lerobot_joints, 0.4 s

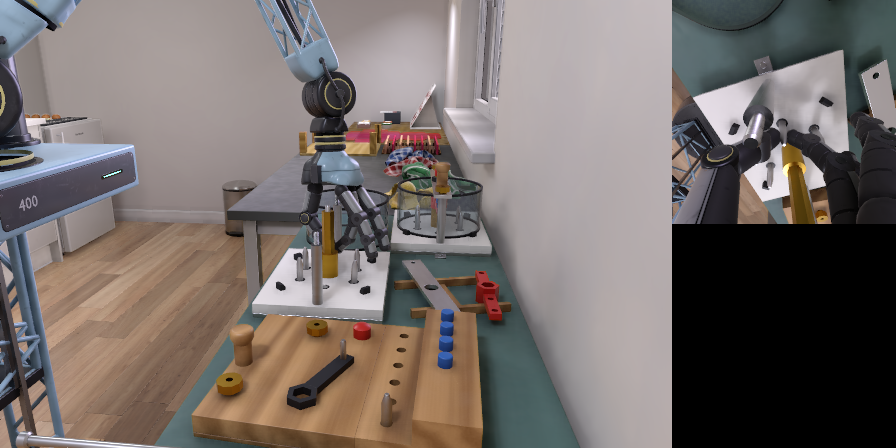R joints -41 37 -9 118 -3 27 53, 545 277 72, 4 -12 -99, 95 -29 7, 5, tips 0 -16 175, 30 95 176, 0 12 177, -30 94 177. Torso joints 528. Camera 731 -689 406, -18 94 -29, 98 18 -1
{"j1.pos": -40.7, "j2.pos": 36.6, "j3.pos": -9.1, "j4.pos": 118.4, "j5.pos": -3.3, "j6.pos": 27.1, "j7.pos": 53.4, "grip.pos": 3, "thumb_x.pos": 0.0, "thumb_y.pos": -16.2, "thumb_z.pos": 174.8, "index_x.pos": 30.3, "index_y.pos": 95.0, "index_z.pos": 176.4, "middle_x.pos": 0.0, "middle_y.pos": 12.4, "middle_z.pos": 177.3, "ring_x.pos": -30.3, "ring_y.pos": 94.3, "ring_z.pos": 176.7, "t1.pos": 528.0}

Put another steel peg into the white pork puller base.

{"j1.pos": -40.6, "j2.pos": 38.3, "j3.pos": -9.0, "j4.pos": 118.4, "j5.pos": -3.1, "j6.pos": 25.5, "j7.pos": 53.4, "grip.pos": 0, "thumb_x.pos": 0.0, "thumb_y.pos": -1.5, "thumb_z.pos": 168.5, "index_x.pos": 30.3, "index_y.pos": 94.6, "index_z.pos": 176.6, "middle_x.pos": 0.0, "middle_y.pos": -12.4, "middle_z.pos": 165.5, "ring_x.pos": -30.3, "ring_y.pos": 94.3, "ring_z.pos": 176.7, "t1.pos": 527.6}
